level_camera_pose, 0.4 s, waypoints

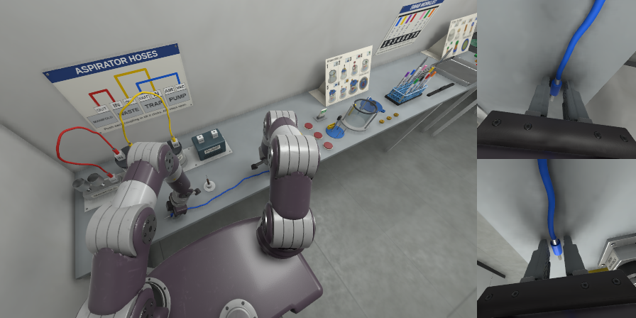R 200 847 525, 35 91 23, -45 -5 89, 25. L -297 847 274, -38 92 -14, 45 5 -89, 25. Base. Camera 864, 0 83 56, 100 0 0
R550712381535591523455495589025 L426712319462592486545505411025 B500500500

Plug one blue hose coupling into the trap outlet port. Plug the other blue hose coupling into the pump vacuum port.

R550712381535591523455495589000 L426712319462591486545505411000
